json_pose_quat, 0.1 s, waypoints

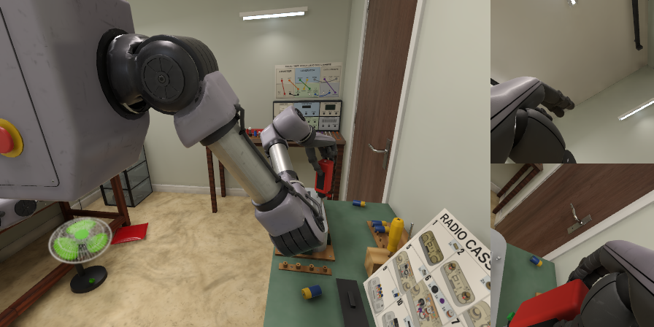R 455 -509 282, -4 -34 -94, 81 -56 17, 36, tips 15 21 124, 23 71 125, 5 72 126, -12 43 56, -28 40 51. L 311 269 381, 98 -14 -16, -17 -4 -98, 96, tips 15 12 123, 26 -105 124, 5 -106 125, -16 -106 122, -40 -102 103. Base. Camera -322 -375 590, 92 15 -35, 15 -99 -4
{"right": {"position": [0.455, -0.509, 0.282], "rotation": [0.147, 0.878, 0.444, -0.096], "gripper": 0.036, "thumb": [0.015, 0.021, 0.124], "index": [0.023, 0.071, 0.125], "middle": [0.005, 0.072, 0.126], "ring": [-0.012, 0.043, 0.056], "little": [-0.028, 0.040, 0.051]}, "left": {"position": [0.311, 0.269, 0.381], "rotation": [0.406, -0.519, 0.559, -0.503], "gripper": 0.096, "thumb": [0.015, 0.012, 0.123], "index": [0.026, -0.105, 0.124], "middle": [0.005, -0.106, 0.125], "ring": [-0.016, -0.106, 0.122], "little": [-0.040, -0.102, 0.103]}, "base": [0.000, 0.000, 0.000]}

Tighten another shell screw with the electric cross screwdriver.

{"right": {"position": [0.455, -0.508, 0.282], "rotation": [0.147, 0.874, 0.453, -0.095], "gripper": 0.020, "thumb": [0.020, 0.065, 0.105], "index": [0.021, 0.047, 0.118], "middle": [0.005, 0.050, 0.117], "ring": [-0.012, 0.042, 0.056], "little": [-0.027, 0.040, 0.052]}, "left": {"position": [0.311, 0.270, 0.381], "rotation": [0.407, -0.519, 0.559, -0.502]}}
